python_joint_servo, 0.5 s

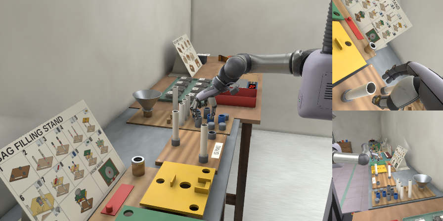R joints 82 21 101 116 -131 -95 79, 441 85 189, 1 0 -100, 99 17 1, 37, tips 12 13 104, 20 63 106, 5 63 105, -8 35 49. Torso joints 765. Base. Camera 262 1096 617, 28 -89 -37, -95 -30 -1
arm.servo_j([1.428, 0.364, 1.755, 2.028, -2.285, -1.659, 1.386])
arm.gripper.move(0.037)
arm.move_thumb(0.012, 0.013, 0.104)
arm.move_index(0.020, 0.063, 0.106)
arm.move_middle(0.005, 0.063, 0.105)
arm.move_ring(-0.008, 0.035, 0.049)
torso.move(0.765)
base.move(0.000, 0.000, 0.000)

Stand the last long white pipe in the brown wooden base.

arm.servo_j([1.457, 0.663, 1.880, 1.997, -2.178, -1.615, 1.200])
arm.gripper.move(0.044)
arm.move_thumb(0.012, 0.011, 0.104)
arm.move_index(0.020, 0.068, 0.106)
arm.move_middle(0.005, 0.068, 0.105)
arm.move_ring(-0.008, 0.034, 0.055)
torso.move(0.766)
